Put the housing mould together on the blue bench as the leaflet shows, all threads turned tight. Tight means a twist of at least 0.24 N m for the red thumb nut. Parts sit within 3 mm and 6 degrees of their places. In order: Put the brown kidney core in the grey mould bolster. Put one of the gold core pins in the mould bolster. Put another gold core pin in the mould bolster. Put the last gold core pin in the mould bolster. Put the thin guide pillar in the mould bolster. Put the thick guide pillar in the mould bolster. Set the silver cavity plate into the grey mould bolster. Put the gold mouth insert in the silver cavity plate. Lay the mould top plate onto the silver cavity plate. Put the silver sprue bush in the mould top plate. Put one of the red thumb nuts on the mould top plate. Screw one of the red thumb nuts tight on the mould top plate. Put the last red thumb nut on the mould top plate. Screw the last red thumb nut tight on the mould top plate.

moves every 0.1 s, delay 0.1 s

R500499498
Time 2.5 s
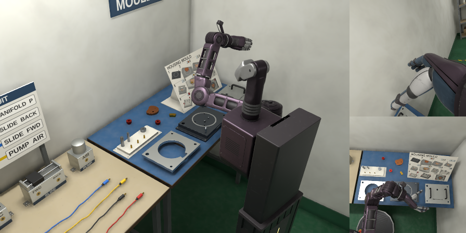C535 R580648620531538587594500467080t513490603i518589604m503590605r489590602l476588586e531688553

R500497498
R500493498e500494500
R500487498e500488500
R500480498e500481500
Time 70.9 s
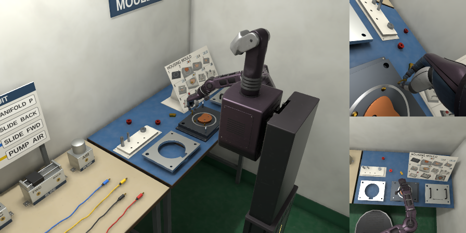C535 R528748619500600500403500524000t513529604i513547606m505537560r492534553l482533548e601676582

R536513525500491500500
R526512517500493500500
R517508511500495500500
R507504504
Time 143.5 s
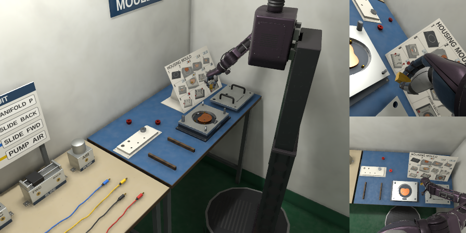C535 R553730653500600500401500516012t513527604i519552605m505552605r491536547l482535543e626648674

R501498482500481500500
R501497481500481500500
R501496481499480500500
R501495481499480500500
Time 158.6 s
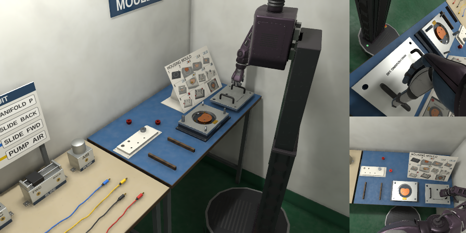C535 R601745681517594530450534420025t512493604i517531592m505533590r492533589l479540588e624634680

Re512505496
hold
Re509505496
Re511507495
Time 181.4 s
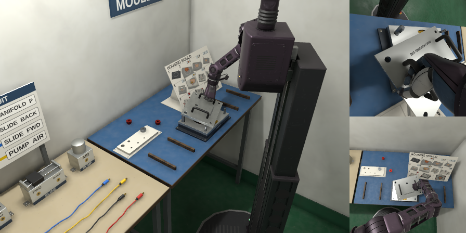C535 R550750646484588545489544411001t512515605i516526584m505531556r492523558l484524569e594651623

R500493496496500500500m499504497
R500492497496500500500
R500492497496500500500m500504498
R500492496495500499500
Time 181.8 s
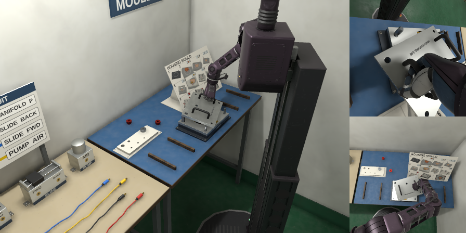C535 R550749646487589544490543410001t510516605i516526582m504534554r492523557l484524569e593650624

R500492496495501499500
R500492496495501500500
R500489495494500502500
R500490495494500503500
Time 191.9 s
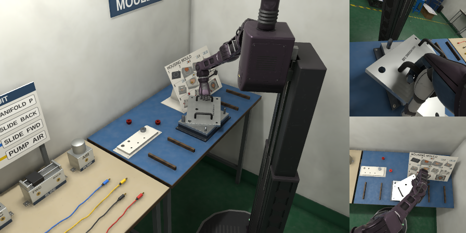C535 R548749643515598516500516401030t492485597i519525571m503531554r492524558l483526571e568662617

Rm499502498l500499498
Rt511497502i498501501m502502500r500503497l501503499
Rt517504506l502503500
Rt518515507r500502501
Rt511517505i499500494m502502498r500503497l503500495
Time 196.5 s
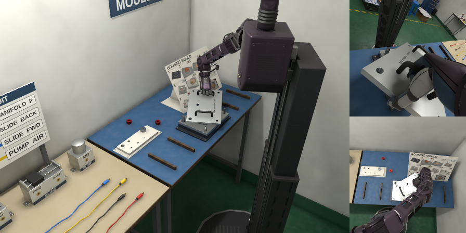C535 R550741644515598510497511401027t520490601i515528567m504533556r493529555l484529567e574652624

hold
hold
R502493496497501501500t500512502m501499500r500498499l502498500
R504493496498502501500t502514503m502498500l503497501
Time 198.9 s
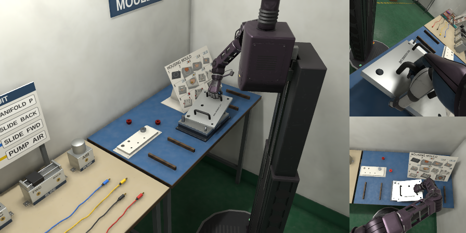C535 R561743635518598502451510414026t519491602i515526566m505533554r493528553l485527566e589645627

Rt499512501m500502499r500500498l501498497
Rt498511501r498501498l500499498
hold
hold
hold
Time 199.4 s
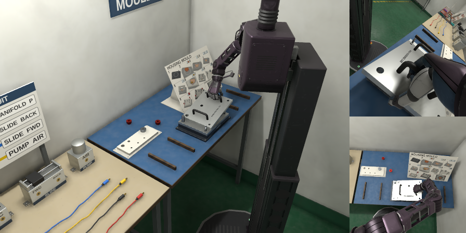C535 R561744635518598501449510415026t519492601i515527566m505535554r492529552l484526565e590645627

hold
R499496499
hold
R499496499500501502500
hold
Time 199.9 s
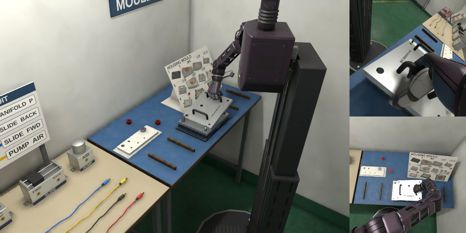C535 R561744635518598501449511415026t519492602i515527566m505535554r492529552l484526565e590646627

hold
R499495498502501500500
R499495499504501499500
R500495500506501496500
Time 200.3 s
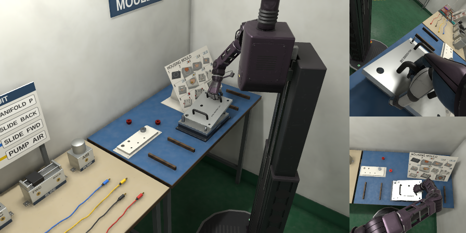C535 R561744635520598505449514415025t519493602i515526566m505535554r492529552l484526565e590644627

R500495500509500494500t501510501m500499500r501500501l502502501
R501494501512500492500t501508501m500498500r501500502l502503502
R501494500513500492500t502506501m500498500r501500502l502504502
R501494500513500492500t501502500r500501501
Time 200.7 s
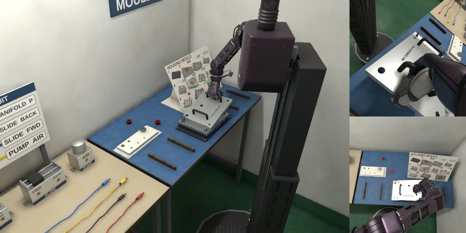C535 R562743637531593519451533419018t519499603i515526565m505533555r493529555l484529567e588639630

R501494500512500492500t499500500m500500497r500501499l502500500
R502498500513500490500t498503500m500501496r499500496l501498498
R501498500513500490500m500502495r498500494l501496497
R501496499512500491500m500503495r498499494l501495496
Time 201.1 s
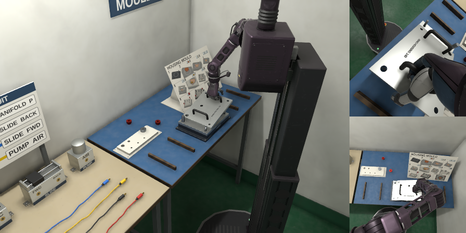C535 R563743638544583535457554427015t518502603i514526565m505534554r492530553l484527566e585638630

R500494499511500493500r498499495l500498499
R500495498509500494500m500502498r500498498l501500500
R499496498506500496500m499500500r501498501l501503501
Rm500499502r503498504l502505502
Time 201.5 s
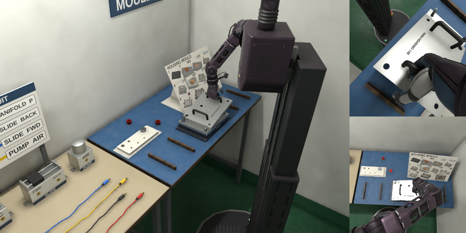C535 R564742639551573545463566435015t518503603i514526565m504535552r491528551l484526565e584639630

Rm500497503r503500506l501505502
R499496497500500501500m501497504r502502506l501504502
Rm501498502r500502502l502501500
Rm501500499r499501498l502498499
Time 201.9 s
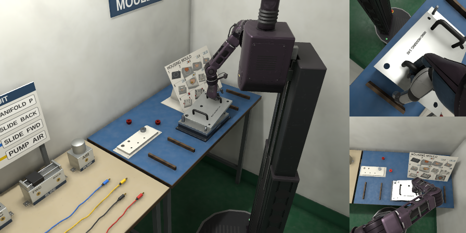C535 R564742639551572546463567436013t518503603i515526566m505532557r494529557l484531568e583639630

Rt495502502i502501500m500499501r498499498l501497500
Rt495517502r499499498l501498502
Rt496520501i501502496m499502496r499499498l501498500
Ri501500494m499502494r499499497l502497499
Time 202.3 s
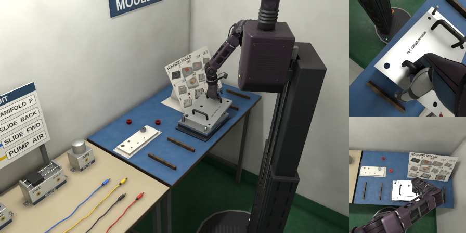C535 R564742639552572546463567436001t513516605i516528566m505532557r492528556l484529570e583639630

Ri500500493m499502494r498499496l502496497
Ri500500492m499503494r499499497l502497496
Ri499500492l502499496
R499497498i499501493m500502497r501500500l503501496
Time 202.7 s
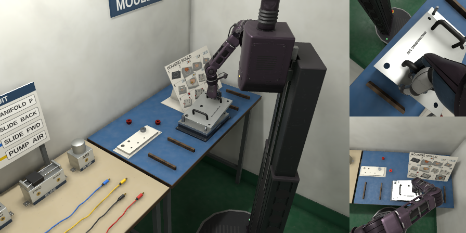C535 R564742639551572546464567435000t513523604i517529558m504535551r491527552l484526567e583639630

Ri500503495m501500501r501501502l502503498
Ri500504497m502499505l502504501
Ri501504499m502499508l500504503
Ri501504499m502500508l499503505
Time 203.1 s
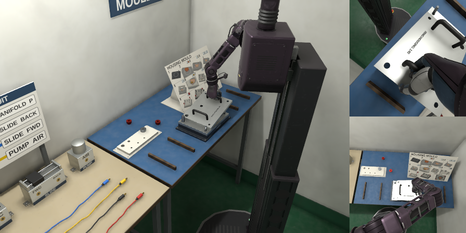C535 R564742639551572546464567435000t513523604i517534556m505534555r492529555l484530567e583639630

Ri502504498m500499504l500501505
Ri501503497m499499498l502499503
Ri501502495m499500495r500499500l503495499
Ri500501493l503494495
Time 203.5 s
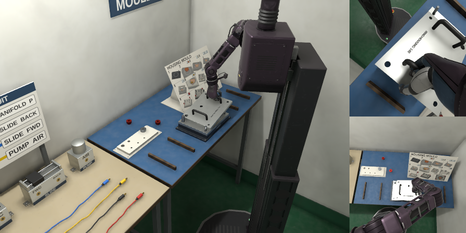C535 R564742639551572546464567435000t513523604i518537555m505533556r492529555l483530573e583639630

Ri499499493r500498500l502493492
R499497498498501502500i498498494m499500499r500499500l501494490
R499497498497501503500i497496496l501496492
R500497498495500504500i498496499r500501500l501500495
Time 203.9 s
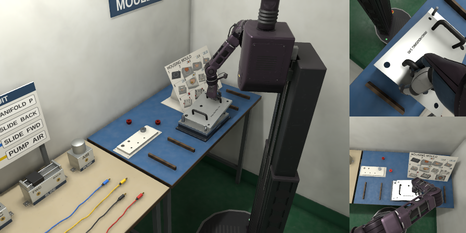C535 R564742639550574545463566434000t513522604i517535551m504534554r492527555l483524564e584639630

R500497498494500505500t500502498i499497502m500500499l502504499
R500497498493501506500t499500499i501499504l501507503
R499497497492501507500t497501499i502502504m501500499l501506506
R499497496491500507500t494502499i503504501l499506509
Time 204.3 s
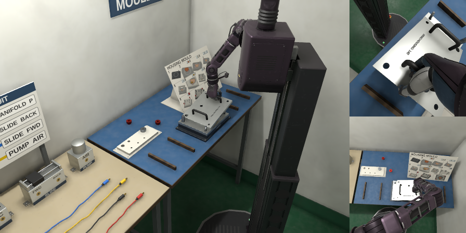C535 R564743639546580539459558429001t512520604i517533557m505534553r492528555l484530566e584638630

R499497496492500506500t491503498i502504498
R498497497492500506500e500496501
R497496497492500507500t506502500i498499495m499500500l504494494
R497496497494500506500t511502500i497498493r500499498l502493494
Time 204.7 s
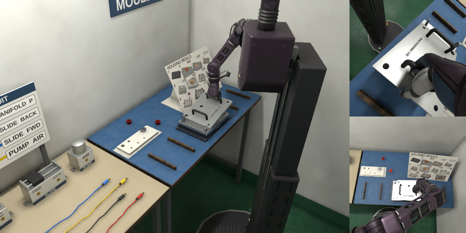C535 R563743638540586531456548424005t510517603i519537557m505534554r492529556l482532572e585637630

R498496496495501505500t516502500i497498493m498499500r500499497l502493493
R499495496496501504500t515502500i497500493l501494493
Rt515503499r499500497l502495492
Rt513504500i500499493m501501499l504496493
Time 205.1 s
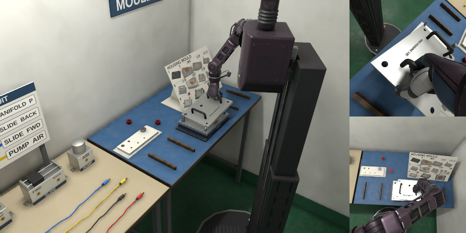C535 R563743638539588529455545423008t523515603i516537555m503533554r492528554l483526566e585637630

hold
hold
R499495497499500502500
R499495497501500500500
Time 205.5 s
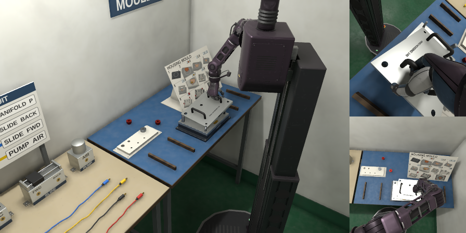C535 R563743638539587529455546423008t529514603i517537554m504534553r492528553l485525564e585637630

R499494497504500497500
R500493497506501495500t502505500i501498500r501501503l498504505
R500494497508500494500t498504500r501501505l497505507
R500494497508500493500t496502501i502498501m501500501r501502507l497506507
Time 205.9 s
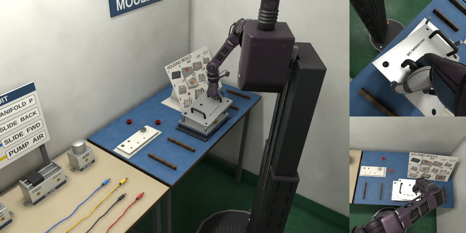C535 R564742639546580537459556428003t531519603i517535555m504534554r492528555l483527567e583637631

R500495497507500494500t496501500i501499498l499505505
R499495498505500496500i501499495r500501501l501500500
Rt499500500i499501493m500500499r500499497l502498498
R499496497501500500500i498501492r499499496l502497497
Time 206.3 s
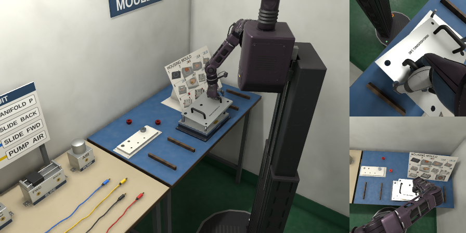C535 R564741639552574543463565433002t527520603i518535555m505534554r493530558l482529570e583638630

Ri497501492m499500498
Ri497501494m498500498r500499498
R499497498t498488501i497500496
Rt486495500i499498498m499501500
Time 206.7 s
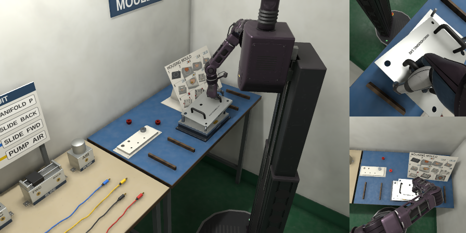C535 R564741639552574544463565434005t526517604i515536551m503533552r492528555l483527568e583638630

Rt487512499i502497501m500502502
Rt490518499i503497504m502502504
Rt497516498i503499504m503502504
Rt499509498i503501502
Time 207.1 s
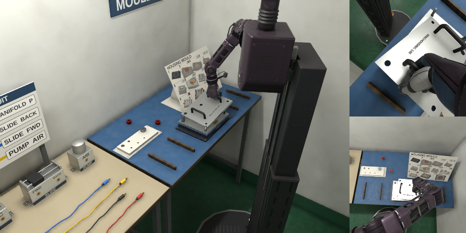C535 R564741639552573544463565434000t513527604i518534557m505535556r492528555l483527568e583638630

Rt498503499i502502497m502500500r499500499
Rt498499499i500501494m500499497l501500499
Rt497495500i497500492m498498495l502500498
Ri497501492m496497493r500500498
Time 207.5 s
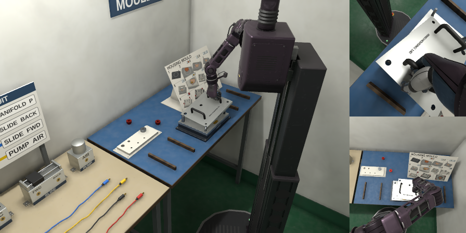C535 R564741639552573544463565434000t512529602i519537555m506534554r492528555l484528568e582638630

Rt497497500i497501493m496498494
hold
Ri500497500m502502504r500500501l500500501
R500496497t497499501i502496502m504503507
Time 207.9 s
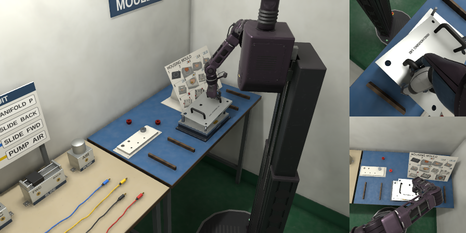C535 R564741639552573544463566434000t511526602i516537553m503533550r492528554l484527567e582638630

R499495496t496500500i503496502
R499493496500499500500t498500500i503496500m502503507
R497490495502499498500t501500500i501497496m500502503r501500500l500501500
R496487494503499496500i499499492m499500499r501499500
